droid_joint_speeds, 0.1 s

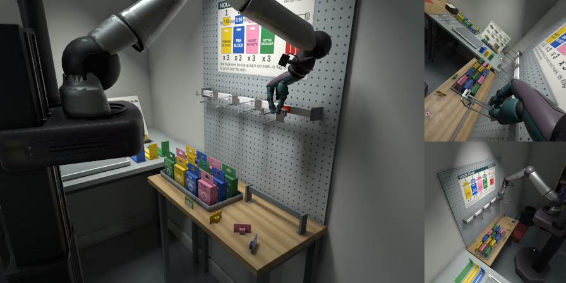R joints -9 54 -17 65 52 82 -126, 608 113 417, 1 5 -100, -26 96 4, 0, tips 14 39 125, 24 52 126, 6 55 125, -10 42 56, -22 42 51. Torso joints 913. Base. Camera 84 -668 606, 34 89 -31, 93 -35 0

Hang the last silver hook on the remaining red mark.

[0.01, 0.19, 0.05, -0.52, -0.01, 0.16, 0.31, 1.00, 0.000, 0.000, 0.000, 0.000, 0.000, 0.000, 0.000, 0.000, 0.000, 0.000, 0.000, 0.000, 0.000, 0.000, 0.000, 0.000, 0.000, 0.000, 0.00]
